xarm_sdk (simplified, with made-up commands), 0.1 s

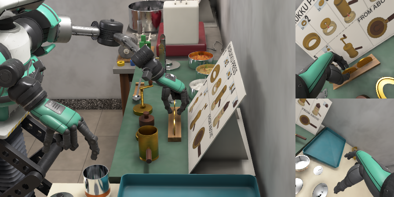R 416 -427 241, 0 0 -100, 100 0 0, 96, tips 15 -12 123, 24 105 124, 6 106 125, -10 40 66, -21 39 60. L 570 130 58, 0 0 -100, -99 -15 0, 16, tips 15 -31 124, 24 -62 126, 6 -62 125, -10 -40 66, -21 -39 60. Camera 792 -1240 803, -20 87 -45, 98 20 -4
right.set_servo_cartesian([416.3, -426.6, 241.4, -180.0, 0.0, 90.1])
right.set_gripper_position(850)
right.move_thumb(15.1, -12.3, 123.0)
right.move_index(23.9, 105.4, 124.4)
right.move_middle(5.9, 106.3, 125.3)
right.move_ring(-9.7, 40.3, 66.2)
right.move_little(-21.3, 38.9, 59.7)
left.set_servo_cartesian([569.7, 129.9, 57.6, 179.7, 0.0, -81.2])
left.set_gripper_position(141)
left.move_thumb(15.1, -31.3, 124.5)
left.move_index(23.8, -62.0, 125.6)
left.move_middle(6.0, -62.4, 125.3)
left.move_ring(-9.6, -40.0, 65.9)
left.move_little(-21.4, -38.7, 59.8)

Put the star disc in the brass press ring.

right.set_servo_cartesian([416.4, -426.7, 241.3, -180.0, 0.0, 90.1])
right.move_thumb(14.9, -12.0, 123.1)
right.move_index(23.5, 105.5, 124.3)
right.move_middle(5.4, 106.3, 125.3)
right.move_ring(-9.7, 40.5, 66.1)
right.move_little(-21.2, 39.1, 59.7)
left.set_servo_cartesian([569.7, 129.8, 57.7, 179.8, 0.0, -81.2])
left.set_gripper_position(132)
left.move_thumb(15.2, -33.3, 124.4)
left.move_index(23.8, -59.6, 125.6)
left.move_middle(6.0, -60.4, 125.3)
left.move_ring(-9.6, -40.0, 65.4)
left.move_little(-21.1, -38.5, 59.3)
